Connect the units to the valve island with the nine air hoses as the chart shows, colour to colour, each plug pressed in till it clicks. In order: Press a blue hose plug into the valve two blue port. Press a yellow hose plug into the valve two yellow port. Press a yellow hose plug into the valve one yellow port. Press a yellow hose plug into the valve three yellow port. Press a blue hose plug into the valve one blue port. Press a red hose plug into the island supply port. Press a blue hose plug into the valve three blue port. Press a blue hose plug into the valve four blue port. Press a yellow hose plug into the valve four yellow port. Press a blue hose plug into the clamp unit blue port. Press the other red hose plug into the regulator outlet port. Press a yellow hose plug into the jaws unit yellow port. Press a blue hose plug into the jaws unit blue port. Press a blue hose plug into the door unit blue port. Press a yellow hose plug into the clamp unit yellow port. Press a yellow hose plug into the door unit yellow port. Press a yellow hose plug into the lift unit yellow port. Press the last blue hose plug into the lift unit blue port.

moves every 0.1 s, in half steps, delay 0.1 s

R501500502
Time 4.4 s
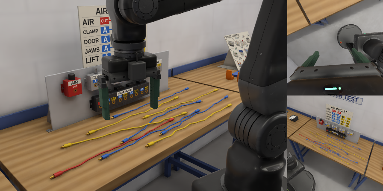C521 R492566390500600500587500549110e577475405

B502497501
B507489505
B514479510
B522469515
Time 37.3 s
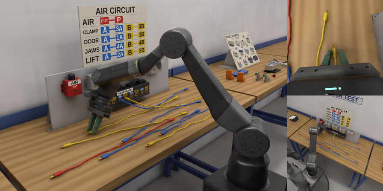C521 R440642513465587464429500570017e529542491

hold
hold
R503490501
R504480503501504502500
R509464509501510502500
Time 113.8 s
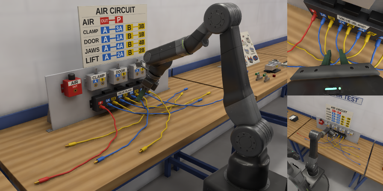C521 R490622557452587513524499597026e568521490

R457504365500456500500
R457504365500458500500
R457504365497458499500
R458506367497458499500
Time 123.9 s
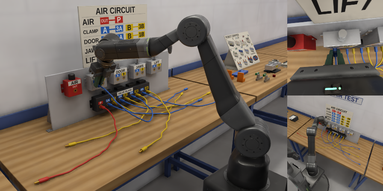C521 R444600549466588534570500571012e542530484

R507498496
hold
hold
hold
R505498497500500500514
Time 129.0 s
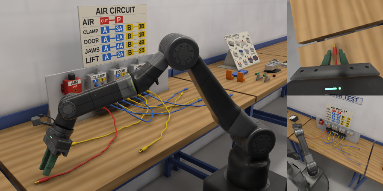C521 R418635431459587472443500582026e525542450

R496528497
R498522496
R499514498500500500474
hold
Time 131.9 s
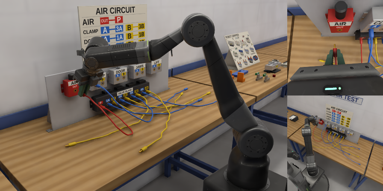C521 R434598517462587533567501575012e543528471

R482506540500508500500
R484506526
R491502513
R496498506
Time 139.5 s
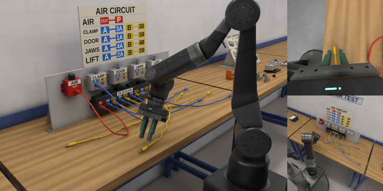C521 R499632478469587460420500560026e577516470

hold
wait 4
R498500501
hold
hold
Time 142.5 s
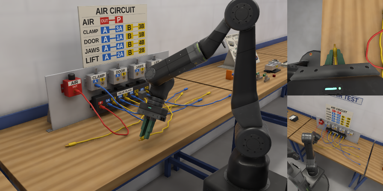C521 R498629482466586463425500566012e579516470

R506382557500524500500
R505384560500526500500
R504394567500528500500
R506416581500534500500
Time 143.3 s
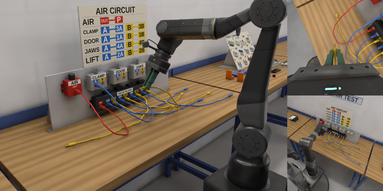C521 R501590518452586484469500595012e594514466

R513498632500556500500
R514502633500556500500
R516502633502556499500
R515502631502556499500
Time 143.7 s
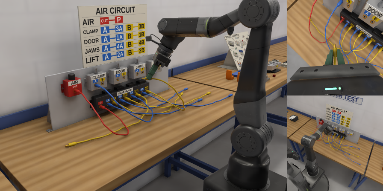C521 R504589543450587501505501600012e589515471

R515502631502556499500
R517506630502554499500
R517510627503554501500
R510522617503548501500
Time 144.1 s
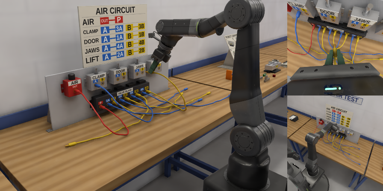C521 R507589571455587521544501590012e581517482

R503532601502540499500
R489540579502528499500
R480540559502516499500
R476530538
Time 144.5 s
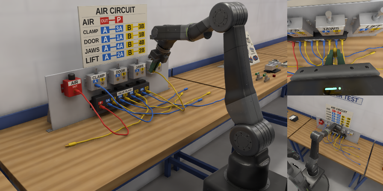C521 R508595593464587534568500573012e572521494

R478516524
R486506511501500502500
R492500506
hold
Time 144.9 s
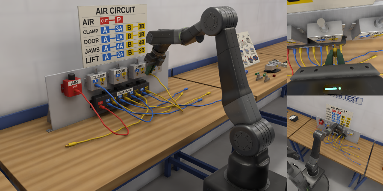C521 R503599599465587535570500571012e567524500

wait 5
R501498497
hold
hold
hold
R496498502
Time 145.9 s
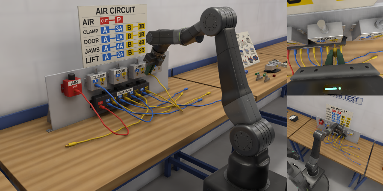C521 R503599600464587535570500571012e567524500

R493498504
R492500506
R494498505
R494498505
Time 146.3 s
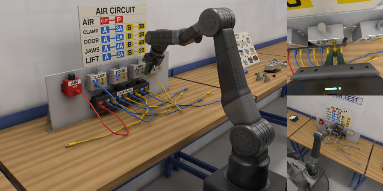C521 R501600601464587535570500571012e566525502

R494498505
R493498508
R491500509
R489500510
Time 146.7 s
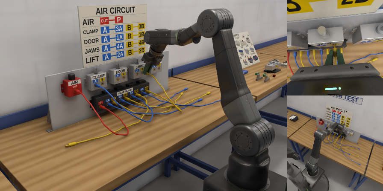C521 R500599602465587535570500571012e565526503

R491500509
R489500510
R486500513
R483500515
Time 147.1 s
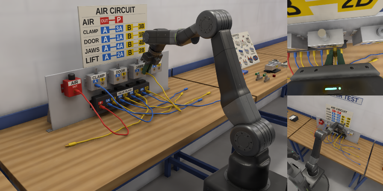C521 R500599603465587534570500571012e563527504

R484500517
R487500511
R489500510
R492500506
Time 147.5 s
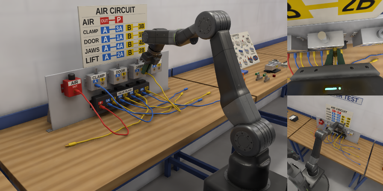C521 R499599604465588534570500571012e562528505

R495500504
R498500501
R499500498
R503500496
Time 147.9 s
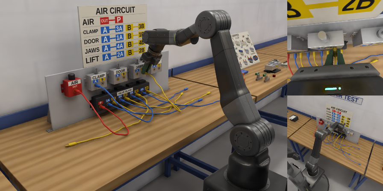C521 R499599604465587535570500571012e563527505

R504500494
hold
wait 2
R503498496499500498514
hold
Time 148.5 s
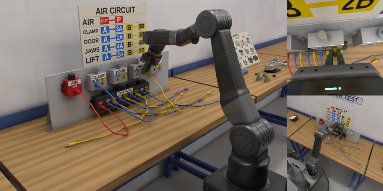C521 R499600604464586536570500571012e564527504

R501498497
hold
R503498496
R505498496
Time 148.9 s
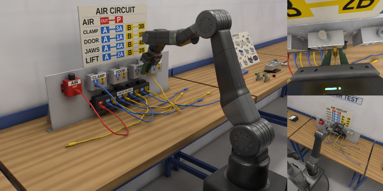C521 R499599604465587535570500571026e563527504

R506492495
R510484493
R522472491500504500500
R538462491500510500500
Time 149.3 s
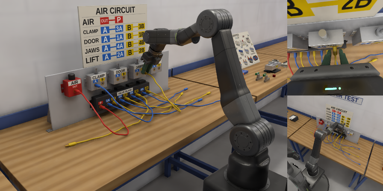C521 R500598603465587535570500571026e565526503

R564460498500520500500
R589464510500530500500
R614476520500540500500
R629490526500546500500
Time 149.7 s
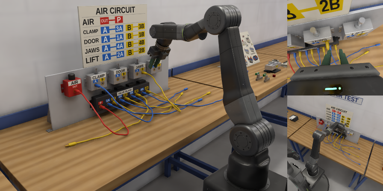C521 R513590603470587540580500560026e571522498

R635496530500550500500
R637498529500550500500
R636504527502550499500
R635512526501550497500
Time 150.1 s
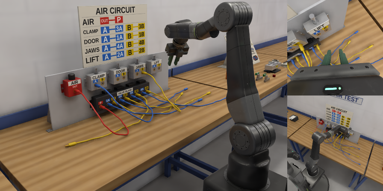C521 R541589609485587548596501529026e579520496

R630524525499548498500
R626538525500548500500
R623554525500546500500
R620562522501544497500
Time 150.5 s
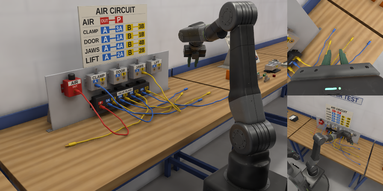C521 R569594615502587550600501494026e583520498

R617568521501544497500
R614570520500542500500
R612574519500542500500
R611576517501542497500
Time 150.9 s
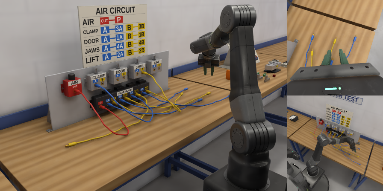C521 R594608620518587546593500463026e586523508

R604574516501540497500
R595568516500536500500
R577558512500528500500
R559546507502522499500
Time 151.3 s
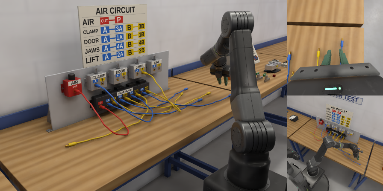C521 R618626625532587538576500435026e592532524

R535530503502514499500
R518516500500508500500
R508504498
R504500498
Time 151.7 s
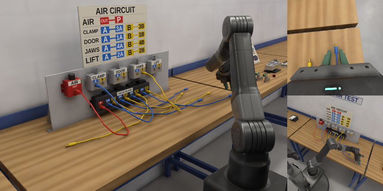C521 R625632626535587535570500429026e593534527

hold
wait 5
R498498496
hold
hold
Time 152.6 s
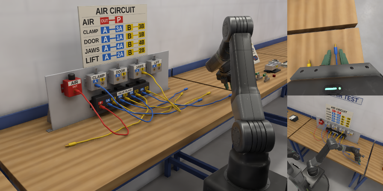C521 R625632626535587535570500429026e593534527

hold
R500502500
R502508499
R504518500
R505526502
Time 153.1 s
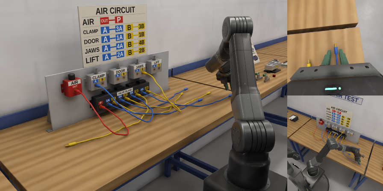C521 R625633626535587535570500429026e593535528

R504532503
R505530502
R504522500
R502512499502500499474
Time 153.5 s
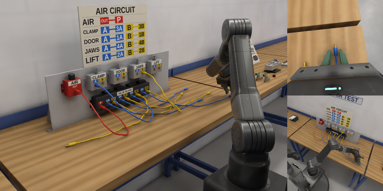C521 R626640627535587535570500429026e594537532

hold
R499500498
hold
R499496498
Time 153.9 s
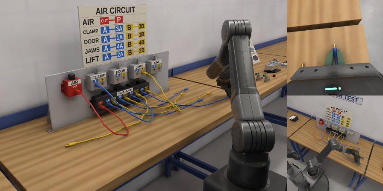C521 R627642627536587535570500429012e594538533

R499490498
R496480497
R486462494500496500500
R470444488500490500500
